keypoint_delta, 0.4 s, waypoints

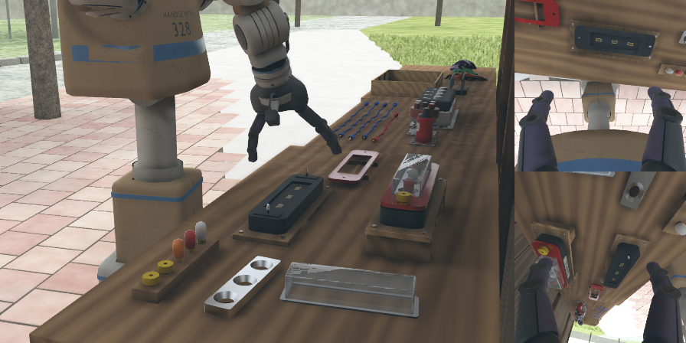R 61 256 1003, 24 90 37, -96 15 24, 126, tips 0 -74 146, 0 74 147. L 22 114 1364, 0 100 0, -21 0 -98, 126, tips 0 75 146, 0 -74 147. Base. Camera 476, 0 28 96, 100 0 0

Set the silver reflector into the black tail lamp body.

R435503436450545416466501469t500500500i500500500 L500500500 B500500500
